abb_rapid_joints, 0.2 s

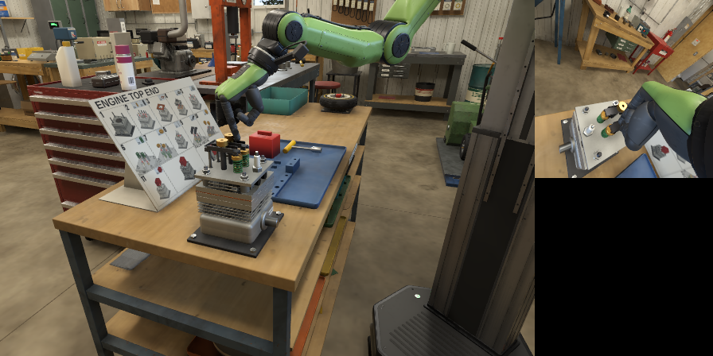R joints 34 6 69 -66 9, 670 -225 1038, 0 0 -100, 98 -19 0, 0, tips 21 44 80, 17 51 125, 6 43 75, -10 40 66. Torso joints 923. Base. Camera 969 364 1240, -48 -77 -42, -85 53 -1
MoveAbsJ [33.5,6.3,68.8,-65.9,9.0], vmax, fine, tool0;
g_MoveTo 0.0;
Set_thumb [21.1,43.9,80.4];
Set_index [16.7,50.9,125.4];
Set_middle [6.1,43.3,74.6];
Set_ring [-10.2,40.1,65.9];
Set_torso [923.4];
Set_base [0.0,0.0,0.0];

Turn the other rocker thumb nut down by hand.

MoveAbsJ [31.5,8.3,72.1,-67.6,12.1], vmax, fine, tool0;
Set_thumb [20.9,43.8,81.3];
Set_index [16.9,49.0,124.6];
Set_middle [5.9,42.8,75.0];
Set_ring [-10.2,40.1,65.8];
